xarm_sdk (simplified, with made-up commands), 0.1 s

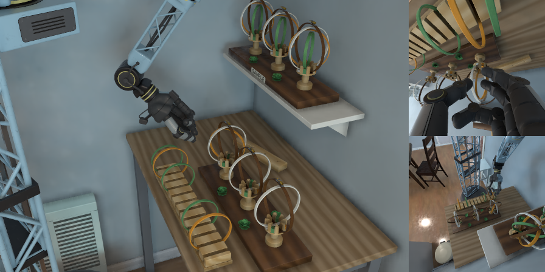R 488 -179 203, 43 -54 -72, 80 60 3, 16, tips 0 -21 176, 30 18 178, 0 18 178, -30 -25 119. Base. Camera -366 -1114 949, 60 61 -51, 71 -70 0
arm.set_servo_cartesian([487.9, -179.0, 202.7, 177.8, 43.6, 125.6])
arm.set_gripper_position(89)
arm.move_thumb(0.0, -21.1, 175.5)
arm.move_index(30.3, 18.3, 178.5)
arm.move_middle(0.0, 18.2, 178.4)
arm.move_ring(-30.3, -25.2, 119.1)
base.move(0.0, 0.0, 0.0)

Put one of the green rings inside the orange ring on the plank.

arm.set_servo_cartesian([456.8, -183.7, 200.7, 178.8, 36.2, 133.3])
arm.set_gripper_position(88)
arm.move_thumb(0.0, -21.5, 175.7)
arm.move_middle(0.0, 18.1, 178.5)
arm.move_ring(-30.3, -25.1, 119.1)
base.move(0.1, 0.0, 0.0)
